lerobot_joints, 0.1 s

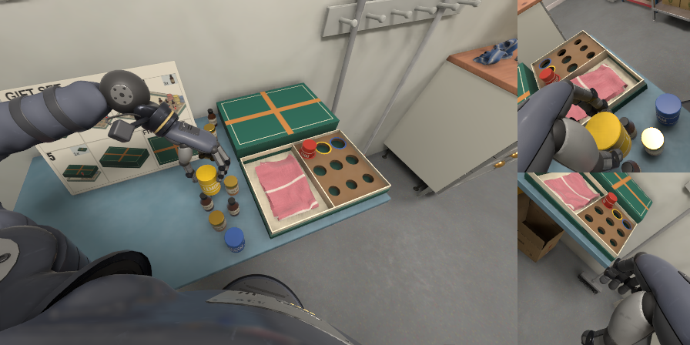R joints 134 125 -102 125 109 -96 -36, 268 -440 203, 0 0 -100, 71 71 0, 66, tips 15 6 125, 21 87 126, 4 87 125, -13 87 122, -28 89 109. L joints 74 79 -72 130 115 -63 -17, 338 198 169, -26 -10 -96, -38 93 1, 41, tips 16 -18 124, 24 -72 125, 6 -74 125, -10 -41 57, -22 -41 51. Torso joints 729. Base. Head 14 55. Camera 121 18 549, 56 14 -82, 24 -97 0
{"right_j1.pos": 134.2, "right_j2.pos": 125.3, "right_j3.pos": -101.7, "right_j4.pos": 124.9, "right_j5.pos": 108.6, "right_j6.pos": -95.7, "right_j7.pos": -35.8, "right_grip.pos": 68, "right_thumb_x.pos": 14.8, "right_thumb_y.pos": 6.5, "right_thumb_z.pos": 124.8, "right_index_x.pos": 21.2, "right_index_y.pos": 86.9, "right_index_z.pos": 125.8, "right_middle_x.pos": 3.7, "right_middle_y.pos": 87.2, "right_middle_z.pos": 125.5, "right_ring_x.pos": -12.6, "right_ring_y.pos": 87.1, "right_ring_z.pos": 122.0, "right_little_x.pos": -27.6, "right_little_y.pos": 89.4, "right_little_z.pos": 109.0, "left_j1.pos": 73.8, "left_j2.pos": 79.0, "left_j3.pos": -71.5, "left_j4.pos": 130.0, "left_j5.pos": 115.1, "left_j6.pos": -63.3, "left_j7.pos": -17.1, "left_grip.pos": 42, "left_thumb_x.pos": 15.6, "left_thumb_y.pos": -17.5, "left_thumb_z.pos": 124.2, "left_index_x.pos": 24.2, "left_index_y.pos": -72.4, "left_index_z.pos": 125.4, "left_middle_x.pos": 6.1, "left_middle_y.pos": -73.7, "left_middle_z.pos": 125.1, "left_ring_x.pos": -10.4, "left_ring_y.pos": -41.5, "left_ring_z.pos": 56.7, "left_little_x.pos": -21.8, "left_little_y.pos": -41.3, "left_little_z.pos": 51.0, "t1.pos": 728.7, "forward.pos": 0.0, "left.pos": 0.0, "turn_left.pos": 0.0, "pan.pos": 14.1, "tilt.pos": 55.0}

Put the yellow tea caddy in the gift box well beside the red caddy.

{"right_j1.pos": 134.2, "right_j2.pos": 125.3, "right_j3.pos": -101.7, "right_j4.pos": 124.9, "right_j5.pos": 108.6, "right_j6.pos": -95.7, "right_j7.pos": -35.8, "right_grip.pos": 68, "right_thumb_x.pos": 14.9, "right_thumb_y.pos": 6.6, "right_thumb_z.pos": 124.8, "right_index_x.pos": 21.2, "right_index_y.pos": 87.1, "right_index_z.pos": 125.8, "right_middle_x.pos": 3.7, "right_middle_y.pos": 87.3, "right_middle_z.pos": 124.7, "right_ring_x.pos": -12.5, "right_ring_y.pos": 86.7, "right_ring_z.pos": 122.0, "right_little_x.pos": -27.4, "right_little_y.pos": 89.7, "right_little_z.pos": 108.8, "left_j1.pos": 75.1, "left_j2.pos": 70.8, "left_j3.pos": -72.4, "left_j4.pos": 128.0, "left_j5.pos": 105.1, "left_j6.pos": -59.4, "left_j7.pos": -1.3, "left_grip.pos": 27, "left_thumb_x.pos": 17.5, "left_thumb_y.pos": -39.4, "left_thumb_z.pos": 119.2, "left_index_x.pos": 23.0, "left_index_y.pos": -62.4, "left_index_z.pos": 123.3, "left_middle_x.pos": 5.6, "left_middle_y.pos": -62.7, "left_middle_z.pos": 121.9, "left_ring_x.pos": -10.4, "left_ring_y.pos": -42.4, "left_ring_z.pos": 56.2, "left_little_x.pos": -21.4, "left_little_y.pos": -41.3, "left_little_z.pos": 50.7, "t1.pos": 728.7, "forward.pos": -0.1, "left.pos": 0.0, "turn_left.pos": 0.0, "pan.pos": 14.0, "tilt.pos": 55.0}
